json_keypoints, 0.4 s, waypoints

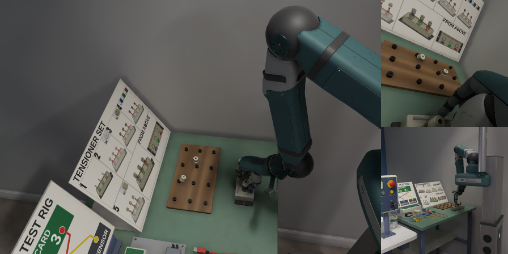R 348 -234 939, 11 -1 -99, 68 -73 8, 12, tips 15 27 125, 15 66 126, 6 44 73. Camera 476 310 1824, 4 -66 -75, -100 1 -6
{"arm": {"points": [335.3, -233.4, 1058.7, 337.3, -222.2, 938.1, 359.3, -245.9, 940.6], "thumb": [15.0, 27.2, 124.6], "index": [15.3, 65.8, 125.6], "middle": [6.2, 43.6, 73.1]}}

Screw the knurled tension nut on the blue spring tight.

{"arm": {"points": [356.6, -236.9, 1058.0, 342.3, -235.3, 937.7, 368.0, -254.8, 938.8], "thumb": [15.1, 27.2, 124.6], "index": [15.4, 64.8, 125.5], "middle": [6.2, 43.6, 73.9]}}
